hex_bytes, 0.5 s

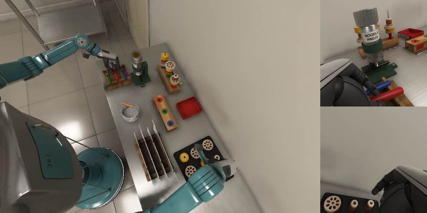R 242 625 58, 0 96 27, 100 0 2, 37, tips 15 11 124, 15 82 125, 6 44 74. L -224 761 562, 19 87 -45, -93 2 -36, 2, tips 15 -34 124, 17 -58 126, 6 -44 69. Base. Camera 822, 4 91 41, 100 -5 0

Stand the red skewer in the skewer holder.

8008008008008008009DA800800800800800800800800800A9D7215708D65F4B3AFFF8008008008008008008017FE7C9800800800
